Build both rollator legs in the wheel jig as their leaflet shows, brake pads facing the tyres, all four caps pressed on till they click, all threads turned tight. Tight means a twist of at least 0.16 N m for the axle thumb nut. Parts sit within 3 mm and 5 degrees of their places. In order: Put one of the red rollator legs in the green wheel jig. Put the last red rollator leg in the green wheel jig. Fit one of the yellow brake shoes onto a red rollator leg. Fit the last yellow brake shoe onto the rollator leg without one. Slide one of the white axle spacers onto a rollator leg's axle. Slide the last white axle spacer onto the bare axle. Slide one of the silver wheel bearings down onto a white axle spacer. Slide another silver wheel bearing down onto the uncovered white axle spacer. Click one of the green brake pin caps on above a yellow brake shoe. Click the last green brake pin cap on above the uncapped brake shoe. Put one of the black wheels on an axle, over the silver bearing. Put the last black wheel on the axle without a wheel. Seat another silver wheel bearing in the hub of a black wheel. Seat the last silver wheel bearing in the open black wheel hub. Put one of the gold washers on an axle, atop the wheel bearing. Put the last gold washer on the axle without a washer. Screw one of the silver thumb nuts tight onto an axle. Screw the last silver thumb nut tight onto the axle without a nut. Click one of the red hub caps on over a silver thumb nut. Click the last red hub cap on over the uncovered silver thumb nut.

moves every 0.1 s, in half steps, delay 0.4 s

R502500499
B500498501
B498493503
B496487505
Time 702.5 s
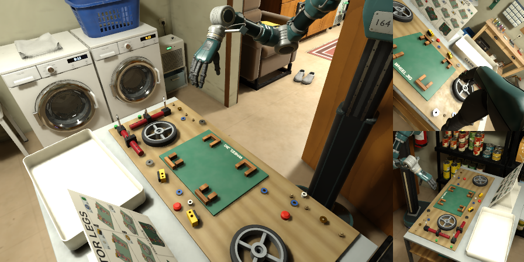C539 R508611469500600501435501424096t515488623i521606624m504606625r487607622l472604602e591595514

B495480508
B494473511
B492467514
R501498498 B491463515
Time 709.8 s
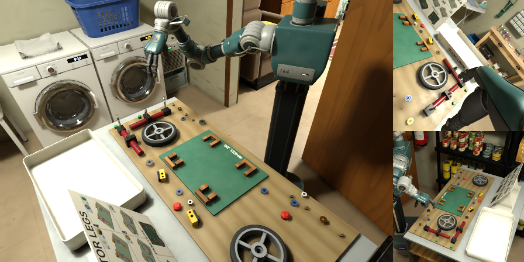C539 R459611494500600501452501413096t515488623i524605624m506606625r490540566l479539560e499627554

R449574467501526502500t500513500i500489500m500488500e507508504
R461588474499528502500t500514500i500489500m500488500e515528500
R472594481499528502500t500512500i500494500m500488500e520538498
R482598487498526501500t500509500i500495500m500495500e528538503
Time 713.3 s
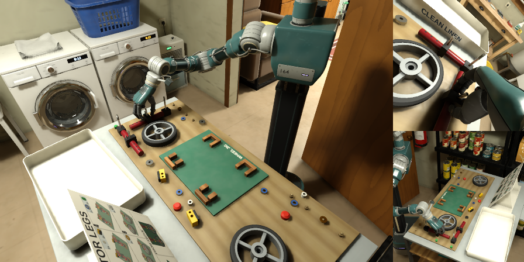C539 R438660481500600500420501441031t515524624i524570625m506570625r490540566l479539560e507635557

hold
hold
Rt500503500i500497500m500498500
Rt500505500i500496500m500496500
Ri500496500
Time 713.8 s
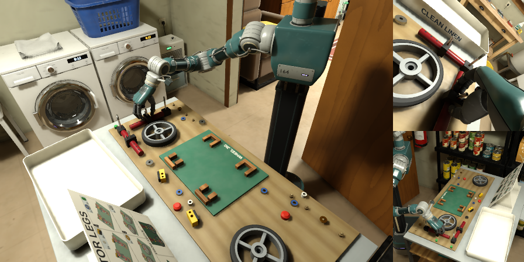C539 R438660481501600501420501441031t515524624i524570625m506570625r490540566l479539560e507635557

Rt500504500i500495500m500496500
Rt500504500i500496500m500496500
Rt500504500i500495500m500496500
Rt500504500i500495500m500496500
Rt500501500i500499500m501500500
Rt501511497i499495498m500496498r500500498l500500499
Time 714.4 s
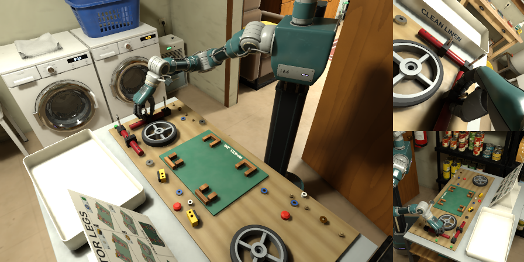C539 R438660481501600501420501441022t515528624i524565625m506566625r490540566l479539560e507635557

Rt502522492i498490496m500491496r500500497l501500497
Rt503527489i498487495m499488495
Rm499488495r500500497
Rt503526489i498486495m499487494r500500497l501500498
Rm499487495l501500498
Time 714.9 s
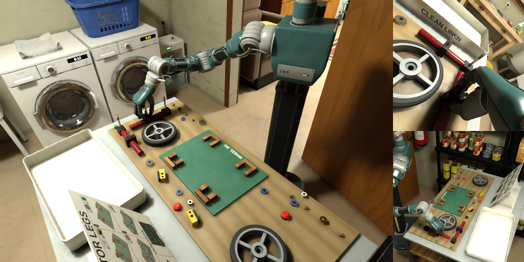C539 R438660481501600501420501441016t515531624i524562625m506563625r490540565l478539559e507635557

Rr500500497l500500498
R502494499l500500498
R502480499
R507462496r500501497l500501498
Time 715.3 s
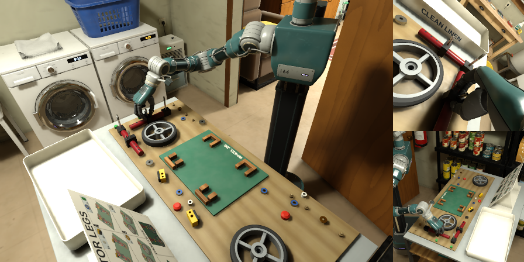C539 R438660481501600501420501441014t515533624i524562625m506562625r490540561l479539555e507635557

R518446482
R534438465499500502500
R551440444r499501499l500501499
R563450430499500502500
R571464422
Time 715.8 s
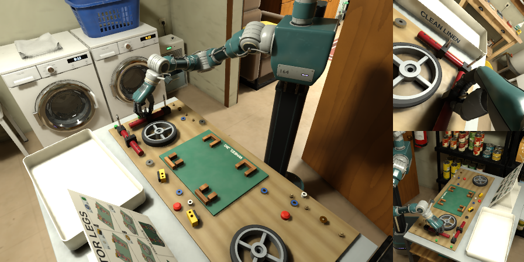C539 R438656481501600500420501441014t515533624i524562625m506562625r490540559l479540553e506634557

R575476419498500501500r500501499l500501499e456464477
R576482416496500501500e451454472
R573486419496498501500e450446469
R561492435e456446469
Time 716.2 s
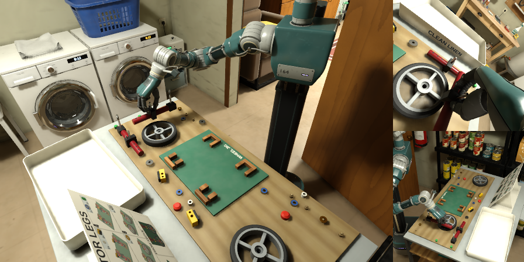C539 R448645470499600499419499441014t515533624i524562625m506562625r490541557l478541552e500630554

R548496449498500501500e461444474
R543498454496500501500e462426475
R540498459e468436474
R537500462e482500459
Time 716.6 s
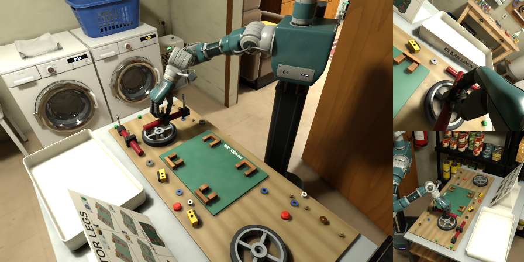C539 R463641453498600498420497440014t515533624i524562625m506562625r490542556l478542551e489620547

R537502461498500501500e495564445
R538504458e500574440
R540506457
R545512452
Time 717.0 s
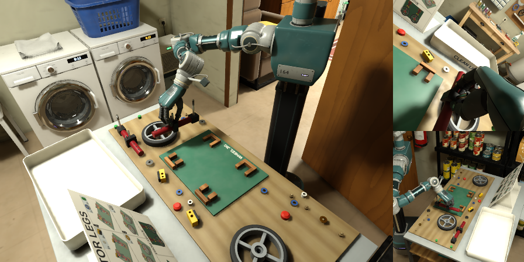C539 R471641444496600497420495440014t515533624i524562625m506562625r490542556l478542551e481605541

R548522449499498502500
R537528462
R520530482
R507520496
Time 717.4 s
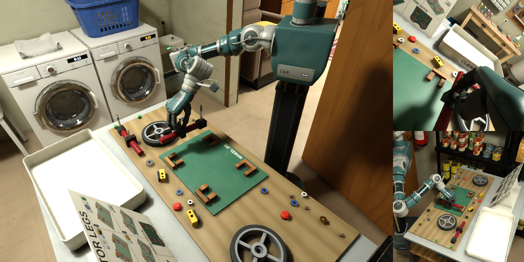C539 R480642434496600496420494441014t515533624i524562625m505562625r490542556l478542551e480619528

hold
hold
hold
hold
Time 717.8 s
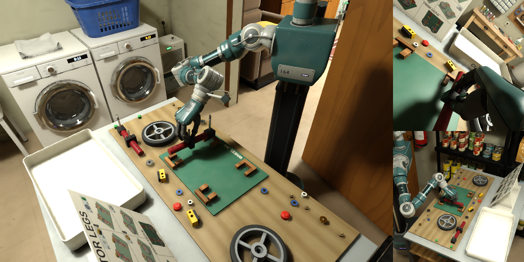C539 R486647426495600495420493440014t515533624i524562625m505562625r490542556l478542551e483629518

R504496501
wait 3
R504500499t502526490m500487494r500501500
R504504499
R504506499501498502500
R504508499
R502508501
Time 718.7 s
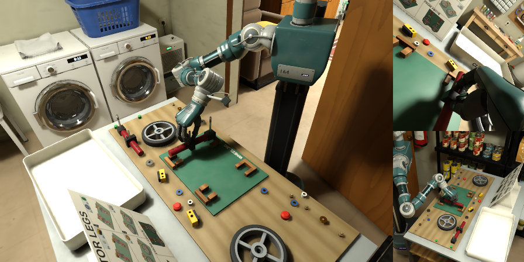C539 R487649426495600495420493440014t515533624i524562625m505562625r490542556l478542551e483629518

R502508501
R505508503
R509506504
R510504506
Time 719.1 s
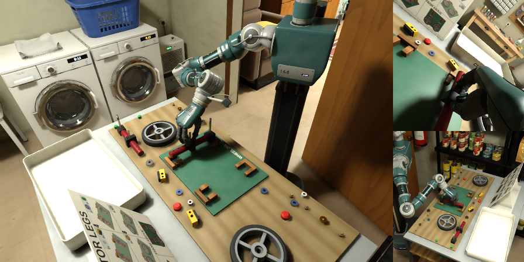C539 R487651426494600495421493439014t515532624i524561625m506562625r490543556l478542551e483630518

R505504505501500498500
R504508501505500495500
R504510501505500495500
R504512501503498495500
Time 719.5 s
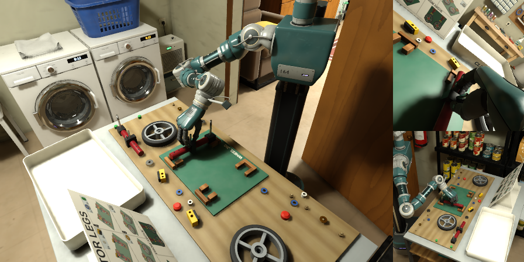C539 R487653426495600495421493439014t515532624i524561625m506561625r490543556l478542551e484631519

R504512501503498495500
R504512501505500495500
R504510499505500495500
R504508499
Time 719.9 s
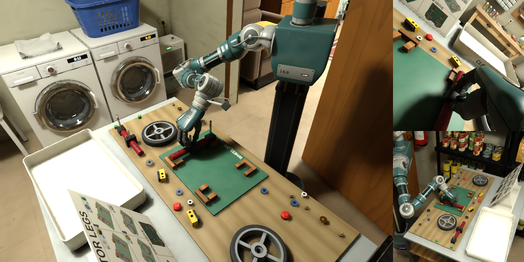C539 R487654426497600497420496440014t515533624i524562625m506562625r490543556l478542551e484631519

hold
R502500501
R502500501
hold
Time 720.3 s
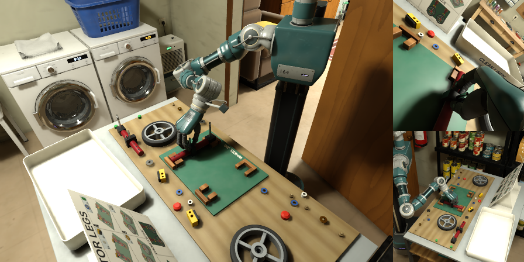C539 R487657426500600499420499439014t515533624i524563625m506562625r490543556l478542551e484632519

Rt501515495i498491497m500491496
Rt500503499i500498499m500498499
R504498501t500499500i500501500m500501500
R504496501t500499500i500502500m500502500
R504490501t500498500i500502500m500502500
R502478501t500498500i500502500m500502500
R502462499t500492500i500507500m500507500r500499502l500499502
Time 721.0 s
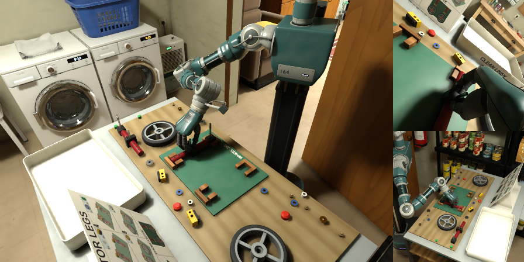C539 R487658426501600499421500439015t515533624i524563625m507562625r490543556l478542551e484632519

R500444500502498499500t500490500i500508500m500509500r500497504l501498503
R487434504502488499500i500506500m500507500r500498506l501498506
R456436514500470500500m500503500r500499504l500499503
R430448526500454500500r500500502
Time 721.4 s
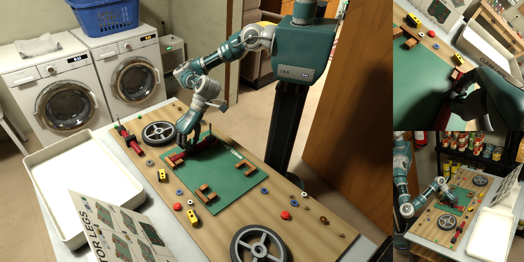C539 R487656426501600499421500439020t515530624i524566625m507565625r490543556l478542551e484631518

R415464530500442500500r500500502l500500502
R411478530498436501500
R412488527498434501500r500500502
R413492525498432501500r500500502l500500502
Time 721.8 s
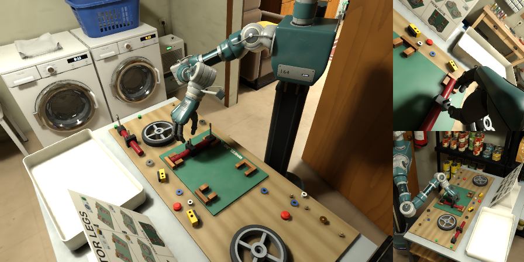C539 R483643427501600501427501431037t515521624i524573625m507574625r490541562l478540556e481624519

R415498524498432501500r500500502
R416504526498434501500r500500502
R418512527499432502500l501500501
R416520528499432502500
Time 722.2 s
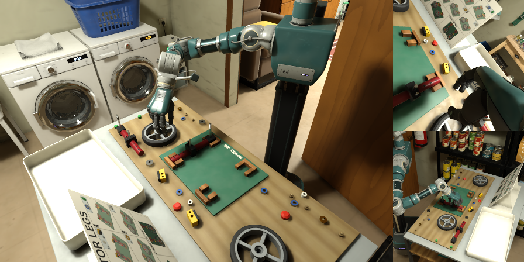C539 R464638434501600502465502406038t515520624i524573625m507574625r490540563l478540558e479608536

R416530526501434502500
R424538524501442502500
R441546521501454502500
R461548517501468502500
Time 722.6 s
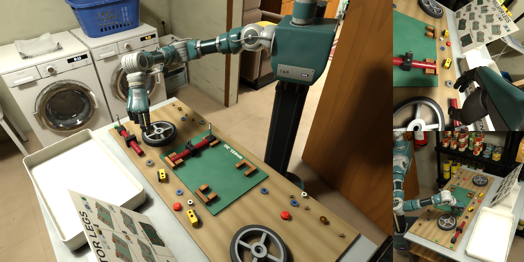C539 R446639439501600501514501401038t515520624i524573625m507574625r490540566l478540559e478611530

R482544509503484503500
R495532505503494503500
R503516503
hold
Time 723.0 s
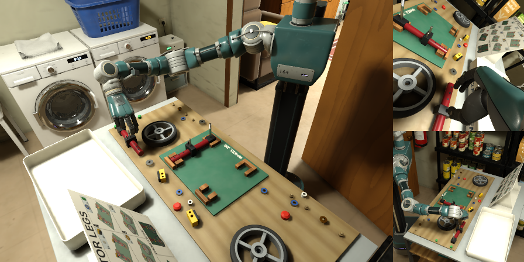C539 R429647443501600500553499415038t515520624i524573625m507574625r490540566l479540560e475614511

hold
R501508504t500501500i500498500m500498500
R502518506t500505500i500495500m500495500
R501524504i500495500
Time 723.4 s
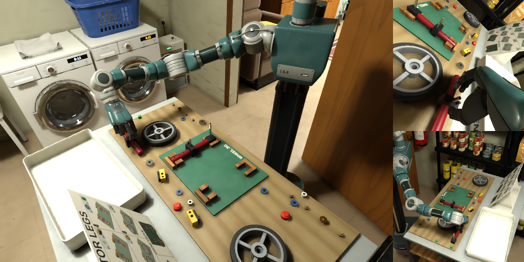C539 R426654444501600501559500420038t515520624i524573625m507574625r490540566l479540560e475615506

R503520503498500501500i500495500m500495500
R503514503t500504500i500494500m500495500
R505506503i500495500m500495500
R504502501t500504500i500494500m500495500
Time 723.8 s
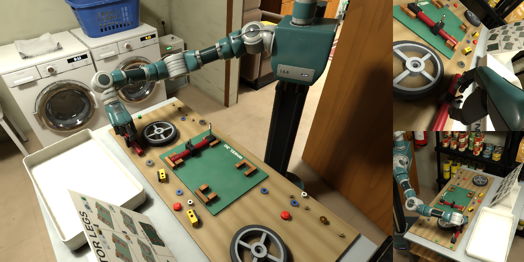C539 R426656445500600501559501420035t515521624i524571625m507572625r490540566l479540560e476615506

Rt500504500i500494500m500495500
Rt500504500i500499500m500495500
Rt500504500m499500500
Rt500505500
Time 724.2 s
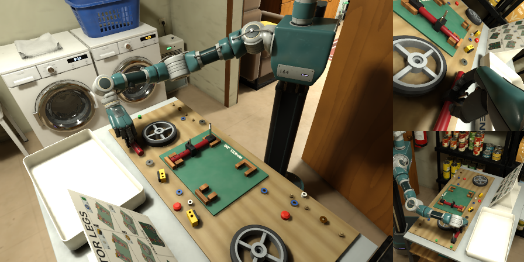C539 R426660445500600500559500420024t515526624i524564626m507565625r490540566l479540560e476616507

Rt500509498i499492498m499494498r500500499l500500499
Rt501518494i498486496m500487495r500500497l500500497
Rt503526489i497481493m500483492
Ri497483494m499485493r500500497
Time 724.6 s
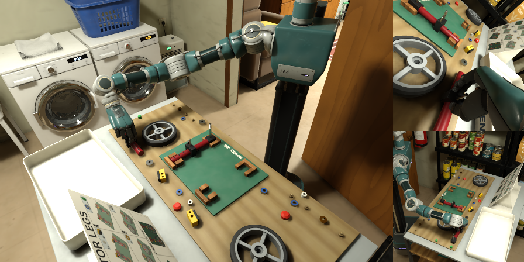C539 R426660445500600500559500420018t515529625i524563626m507562626r490540566l479540560e476616506

Rt503527489m499485493r500500497l501501498
R502496501l501501498
R504482501r500500497l501501498
R508464500500504500500r500500497l500500498
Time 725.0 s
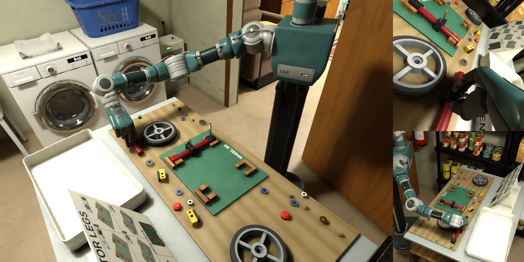C539 R426660445500600500559500420014t515531624i524560626m507560625r490540563l479540557e476616506

R517444493501510502500
R529432485499516502500t503528489m498486494r500501497l500500498
R548430472499524502500
R566436461498530501500
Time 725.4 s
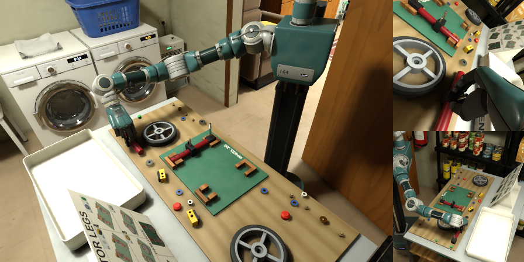C539 R426658445500600500559500419014t515531624i525560626m507560625r490540560l479541555e476616506

R576450453498534501500r499501499l500501498e506500542
R574460454498536501500e505496538
R573470456498536501500
R571476457498536501500r500501499
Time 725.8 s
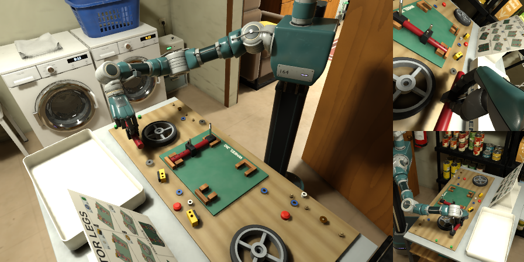C539 R433645441499600500547501412014t515531624i524560626m506560625r490541557l479541552e476615513

R567480458498536501500
R565484459496536501500
R565486459496534501500
R566488461498534501500
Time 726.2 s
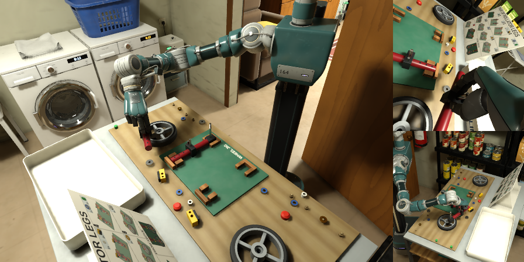C539 R448638431498600500523500403014t515531624i524560626m506560625r490542556l478542551e477615521

R565490459498536501500
R566494461498536501500
R566496461498534501500
R566496461498534501500
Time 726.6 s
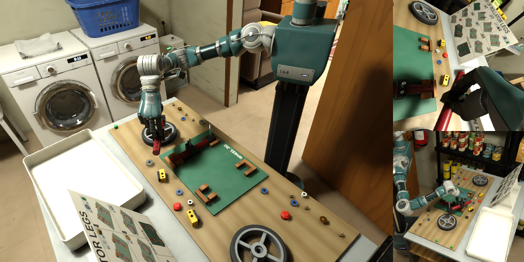C539 R462635422496600499497499400014t515531624i524560626m506560625r490543556l478542551e477615522

R565498459496536501500
R567500458496536501500
R569502458498536501500
R572502455498534501500
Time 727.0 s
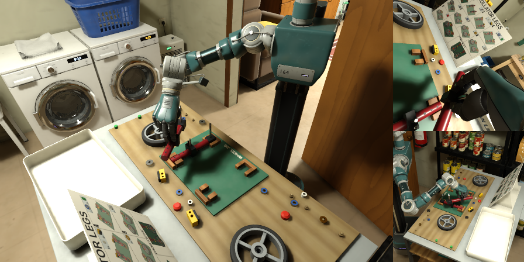C539 R475634413495600498471497404014t515531624i524560626m506560625r490543556l478542551e477619514

R576506453498534501500
R580512452496534501500
R581520450496534501500
R581528450498532501500
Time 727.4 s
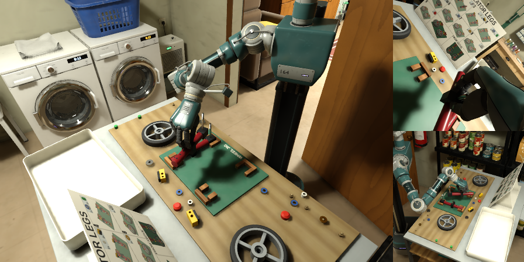C539 R489635404494600497447495415014t515531624i524560626m506560625r490543556l478542551e480626498

R571536457498526501500
R555542468498520501500
R531542483
R513534494500504500500
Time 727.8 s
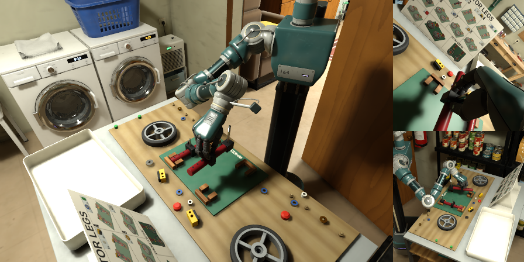C539 R505638393493600496428492431014t515531624i524560626m506560625r490543556l478542551e489632477

R504518499
R504506499
hold
R504498501
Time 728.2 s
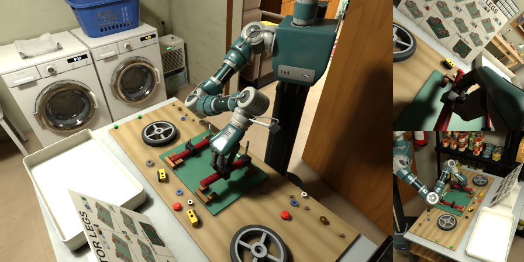C539 R514647387493600496420492441014t515531624i524560626m506560625r490543556l478542551e498637467

hold
R502502501499500498500
R501506502501500496500
R501510502
R502510501499498498500
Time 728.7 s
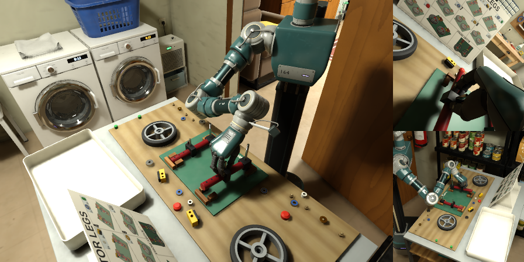C539 R514649387493600496420492441014t515531624i524560626m506560625r490543556l478542551e499638467

R502510501
R502508501500500500500
R505508503
R510506506
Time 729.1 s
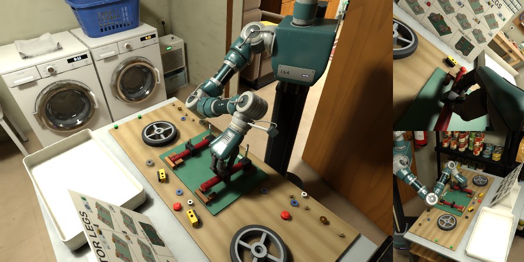C539 R514650387495600496419493441014t515531624i524560626m506560625r490543556l478542551e499639468

R510504506
R505504503501500498500e497496503
R504508501503500495500
R504510501505500495500
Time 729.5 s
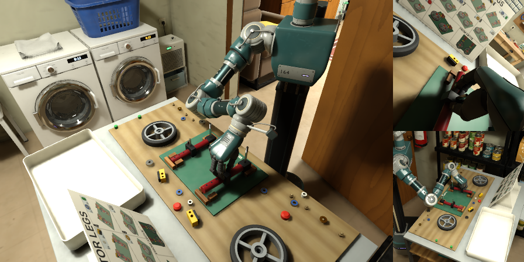C539 R514653388495600496420494441014t515531624i524560626m506560625r490543556l478542551e499640470

R504512501
R504512501503498497500
R502512501505498495500
R502510499505500495500
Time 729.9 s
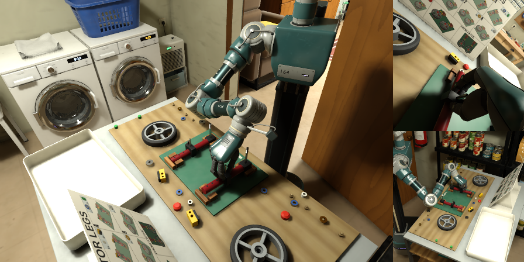C539 R515654388496600497419495441014t515531624i524560626m506560626r490543556l478542551e499640470

R502508499503500497500
R502504501
R502502501
hold
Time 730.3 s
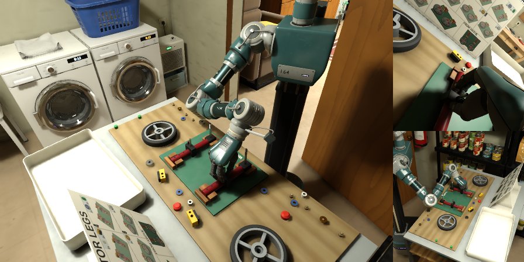C539 R515656388499600499420498441014t515531624i525560626m506560626r490543556l478542551e499641471

hold
hold
hold
hold
hold
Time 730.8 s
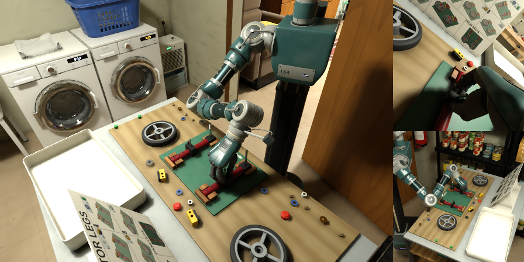C539 R515658387501600501420501441014t515531624i524560626m506560626r490543556l478542551e499641470

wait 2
Rt501518494i498490497m500491496
R502500501t500503499i500498499m500498499
R502498501t500499500i500501500m500501500
R502496501t500499500i500502500m499502500
R502492501t500499500i500502500m500502500
R502486501t500498500i500502500m500502500
R504476501t500493500i500508500m500507500r500499502l500499502
R504470499t500490500i499511500m500511500r500499504l500499503
R502478499t500493500r500497505l501498506
Rt500497500r500499506l500500504
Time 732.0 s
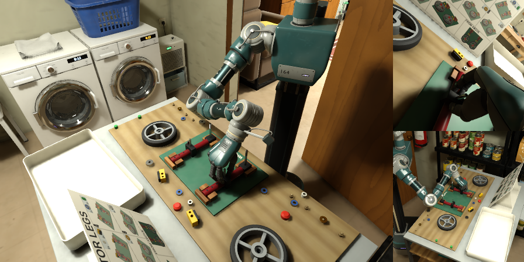C539 R515657388501600501420501441019t515528624i525562626m506562626r490543556l478542551e499641470

R502498501l500500502
Rr500501503l500500502
Rr500500501
Rt499497501i499504501m500496497
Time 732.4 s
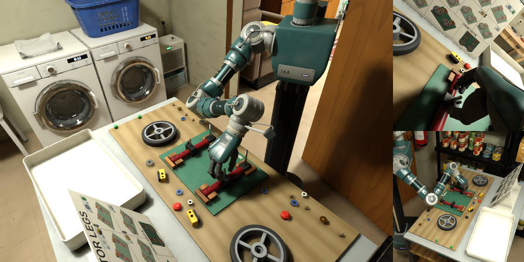C539 R515652387501600501420501441037t515520624i524572626m506572626r490541559l478540554e499639468

Rt500487502i497515502m499482487r500499501
Rt500476500i494524500m499472469l500500501
Rt500473498i493525497m500475460r500500502
Rt500480497i494518496m501487466
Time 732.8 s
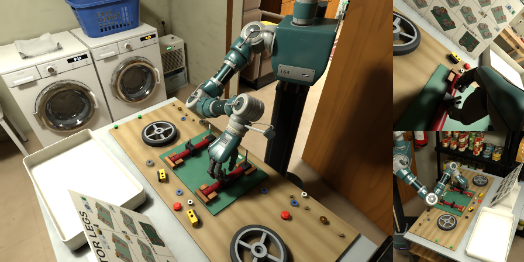C539 R515652387501600501420501441039t515520625i524574626m506574626r490541564l478540557e499639468

Rl501500501
Rm500499492
Rm500500495
R502496501500498500500t500502501i500497501l500499501
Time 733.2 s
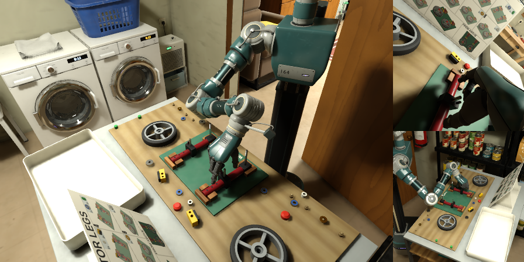C539 R515652387501600501420501441063t515494625i517600626m506544590r490540565l478540558e499639468

R499480496500490500500t500508501i500492502
R493460490500480500500t500511501i500489501
R480452474500464500500t500513501i500488501
R468454459498450501500i500488500
